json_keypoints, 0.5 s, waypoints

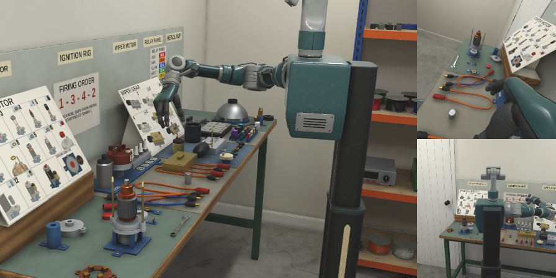R 491 -240 212, -28 15 -95, 40 92 3, 96, tips 15 -10 124, 24 103 125, 7 104 126, -10 40 66, -22 39 59. Base. Camera 172 1452 656, 11 -95 -28, -99 -12 4
{"arm": {"points": [524.5, -258.4, 325.6, 468.0, -293.1, 210.0, 514.7, -186.9, 213.5], "thumb": [15.2, -10.2, 123.6], "index": [24.1, 103.1, 125.0], "middle": [6.7, 103.6, 125.7], "ring": [-9.8, 40.3, 66.0], "little": [-21.6, 38.9, 59.4]}, "base": [0.0, 0.0, 0.000]}

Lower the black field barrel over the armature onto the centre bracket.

{"arm": {"points": [506.7, -383.0, 305.2, 440.1, -382.2, 189.7, 537.5, -319.3, 192.2], "thumb": [15.3, -10.6, 123.7], "index": [24.0, 103.2, 125.0], "middle": [6.7, 104.0, 125.6], "ring": [-9.8, 39.7, 65.4], "little": [-21.1, 39.2, 59.5]}}
